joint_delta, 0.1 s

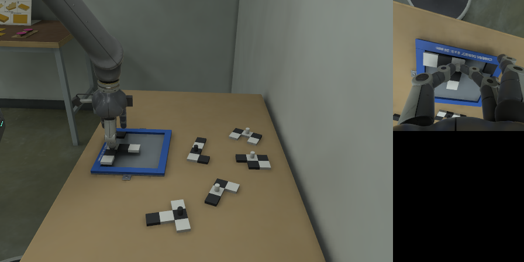R joints -8 20 0 128 -4 40 -88, 455 73 54, -5 6 -100, 18 98 5, 7, tips 0 -18 175, 30 95 177, 0 12 177, -30 95 177. Torso joints 755. Base. Camera 414 -804 588, 29 81 -51, 94 -33 3

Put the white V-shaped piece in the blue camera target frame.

R503500502505507489498493t500519491i500500500m500469483r500500500
